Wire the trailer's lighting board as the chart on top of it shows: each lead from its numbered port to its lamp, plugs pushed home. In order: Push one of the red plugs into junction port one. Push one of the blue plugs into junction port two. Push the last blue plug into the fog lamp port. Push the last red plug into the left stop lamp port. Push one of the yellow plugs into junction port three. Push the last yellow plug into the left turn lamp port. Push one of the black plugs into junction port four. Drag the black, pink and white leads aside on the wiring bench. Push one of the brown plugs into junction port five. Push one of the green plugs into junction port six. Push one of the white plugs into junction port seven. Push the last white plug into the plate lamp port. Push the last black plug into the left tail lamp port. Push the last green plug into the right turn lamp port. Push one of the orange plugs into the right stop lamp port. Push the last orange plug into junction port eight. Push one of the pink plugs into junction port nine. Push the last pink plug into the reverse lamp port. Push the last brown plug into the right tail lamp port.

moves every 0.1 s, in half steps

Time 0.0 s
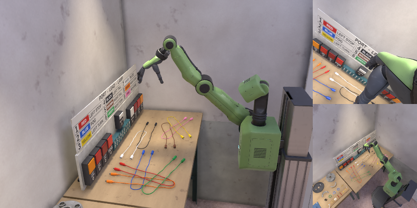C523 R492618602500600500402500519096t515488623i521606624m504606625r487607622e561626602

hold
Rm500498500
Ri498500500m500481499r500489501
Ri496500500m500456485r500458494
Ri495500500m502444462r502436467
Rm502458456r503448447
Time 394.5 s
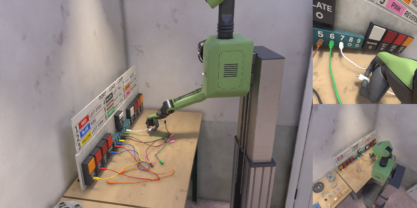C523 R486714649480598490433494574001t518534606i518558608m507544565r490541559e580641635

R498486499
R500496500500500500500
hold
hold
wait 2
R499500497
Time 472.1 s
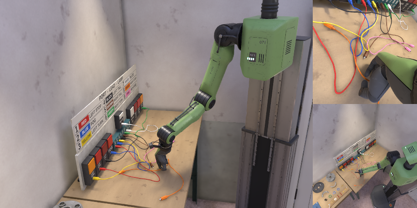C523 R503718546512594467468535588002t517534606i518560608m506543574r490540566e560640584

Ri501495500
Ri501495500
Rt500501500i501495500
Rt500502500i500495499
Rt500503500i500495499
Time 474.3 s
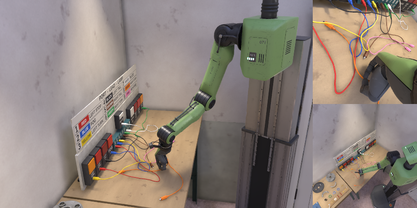C523 R503718546512594467468535588000t517539607i520551608m506544564r490542557e560640584

Rr500501499
R500498500
R497492501
R492482502502498501500
R485468505502496504500
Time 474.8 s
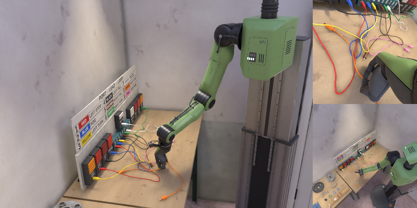C523 R502716546512594468467534588000t517539607i520551608m506545563r490543556e559640585

R481456507502496504500
R478446510503496507500
R470438510504496509500
R466436512503496511500
R465436514504494512500
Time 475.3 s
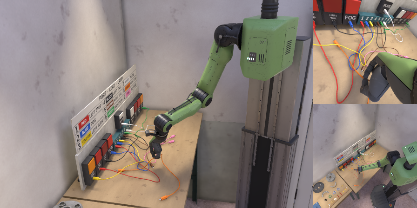C523 R494701549505595471462529588000t517539607i520551608m506545563r490543556e556638591

R465436514504494512500
R465436514504496512500
R468436518504496512500
R469436519506494513500
R473442516504494512500
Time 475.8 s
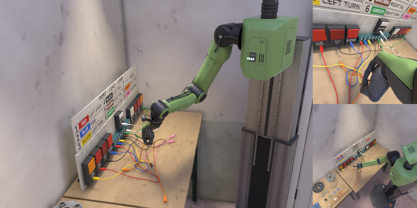C523 R485683553495597475454520586000t517539607i520551608m506545563r490543556e550634597

R479450515504496512500
R485460512504498509500
R489470507503498507500
R493484503
hold
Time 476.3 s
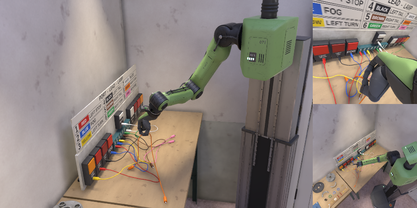C523 R481674556489597477451515586000t517539607i520550608m506545563r490543556e547631602

R500500500
hold
R500498500
R499492502501498503500
R498482503501496506500
R499472506502492508500
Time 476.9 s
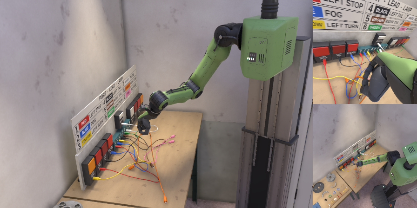C523 R480672556488597477449513585000t517539607i520550608m506545563r490543556e546631603

R496464510503490511500
R496458510503488511500
R497454512504488512500
R499454513506486513500
R499454513506486513500
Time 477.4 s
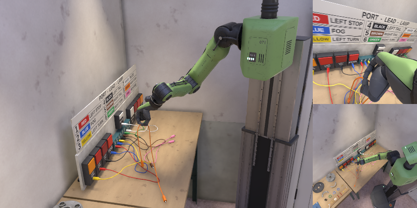C523 R479660560479596479439504579000t517539607i520550608m506545563r490543556e544626612

R500460512505488510500
R499466509505492508500
R500474507506494506500
R501482506504494505500
R501490503
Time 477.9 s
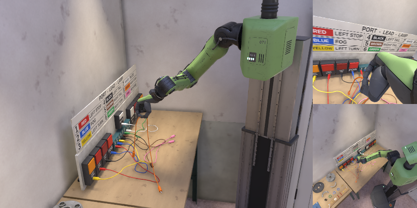C523 R479652562474595481432496573000t517539607i520550608m506545563r490543556e542620618

hold
hold
R501500498
hold
hold
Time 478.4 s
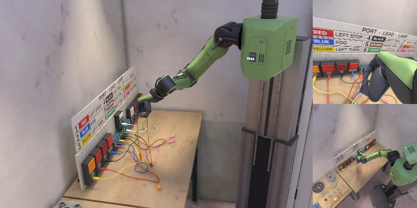C523 R479651562474595481432496573000t517539607i520550608m506545563r490543556e542620618

hold
hold
hold
hold
hold
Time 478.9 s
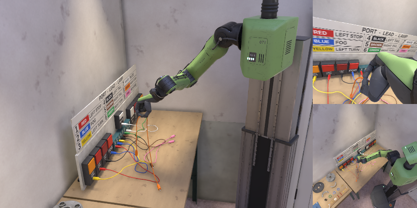C523 R479651562474595481432496573000t517539607i520550608m506545563r490543556e542620618

hold
hold
hold
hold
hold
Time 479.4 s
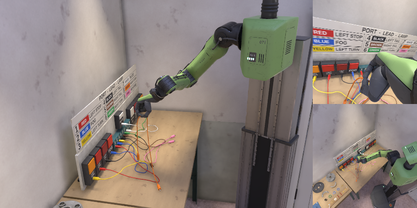C523 R479651562474595481432496573000t517539607i520550608m506545563r490543556e542620618

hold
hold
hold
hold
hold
